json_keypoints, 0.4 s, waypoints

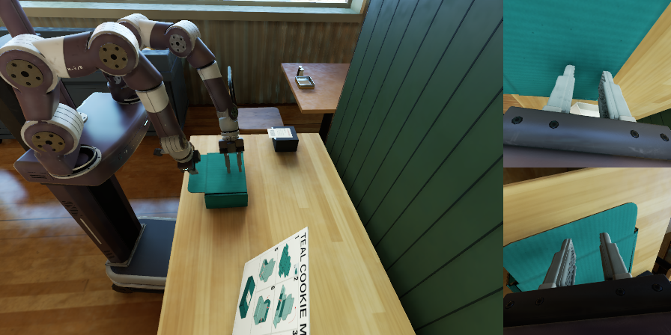R 326 3 899, 6 44 -89, -18 89 43, 35. L 480 25 877, 15 -45 -88, 98 17 8, 34. Base. Camera 560 -655 1545, -1 72 -69, 100 5 3
{"right": {"points": [318.5, -50.5, 1006.4, 330.6, -21.6, 887.4, 320.9, 26.8, 910.7]}, "left": {"points": [462.3, 79.6, 982.4, 506.5, 30.0, 878.9, 453.2, 21.0, 874.6]}, "base": [0.0, 0.0, 0.000]}

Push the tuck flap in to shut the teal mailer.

{"right": {"points": [318.1, -44.4, 982.9, 329.8, -14.3, 864.2, 320.1, 33.8, 887.9]}, "left": {"points": [461.7, 78.7, 994.3, 505.9, 29.5, 890.6, 452.5, 20.6, 886.3]}, "base": [0.0, -0.1, 0.000]}
